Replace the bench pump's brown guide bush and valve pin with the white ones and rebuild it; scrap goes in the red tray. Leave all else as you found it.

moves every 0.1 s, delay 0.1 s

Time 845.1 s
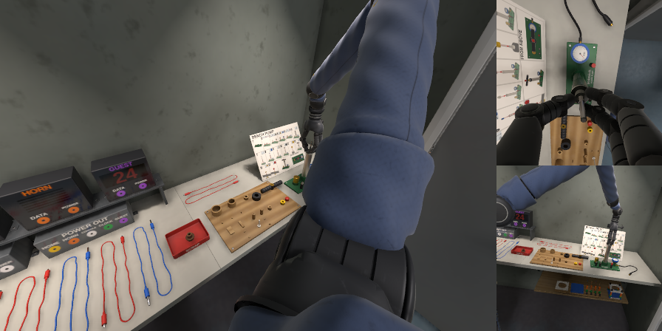C533 R589618476501600495559495419013t500481677i515519678m485512677e584470378 E443533

R499475498t500488500i500513500m500515501
R495463495t500482499i500519500m500522501
R488462490t500482499i500517500m500522501
R476485484i500510500
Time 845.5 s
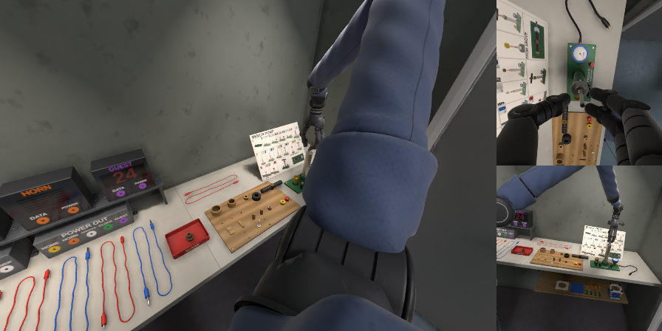C533 R587607475501600496559496419042t500467677i515534678m485529678e581462372 E443533

R465513479t500494500m500508500
R461527478500500501500
R461529478
R461527476501499501500
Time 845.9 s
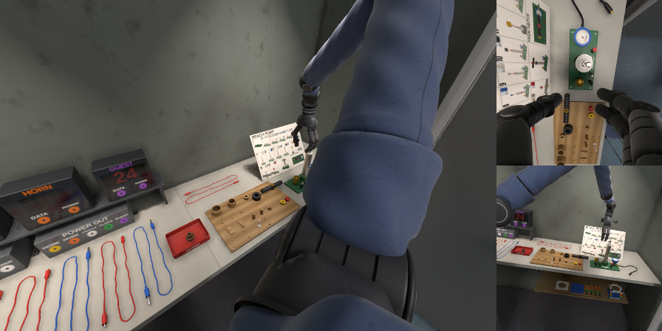C533 R572613466501600496559496419060t500458676i515540678m485540678e582462372 E443533

R461526475
R461526476501500500500
R461527477
R461528477501500501500
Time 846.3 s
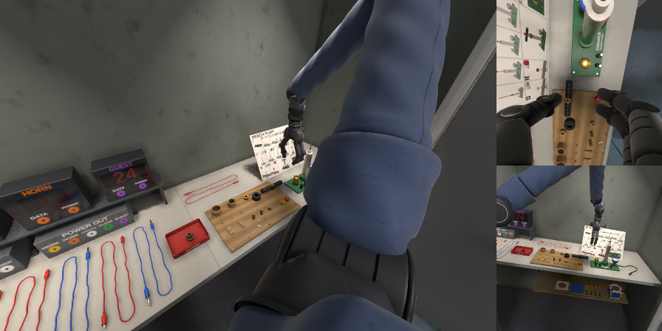C533 R555625456501600497559497420060t500458676i515540678m485540678e582466375 E443533

R461527477
R461527476
R461527476501500501500
R461527476
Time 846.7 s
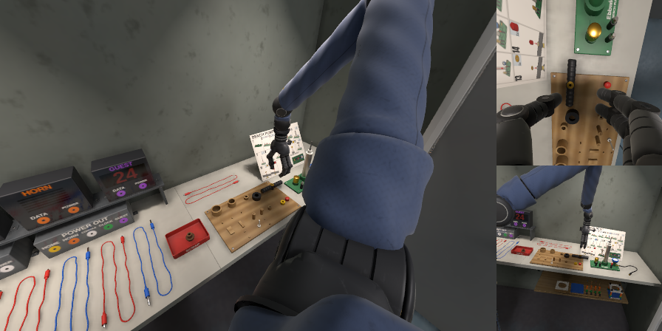C533 R538638446501600498559498420060t500458676i515540678m485540678e581473382 E443533

R462527477
R462527477501500501500
R464525478
R472519482
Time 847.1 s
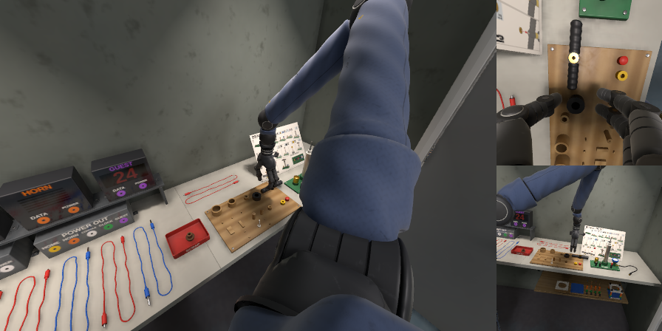C533 R521651436500600499559499420060t500458676i515540678m485540678e578482390 E443533

R480512487
R490505493501500501500
hold
hold
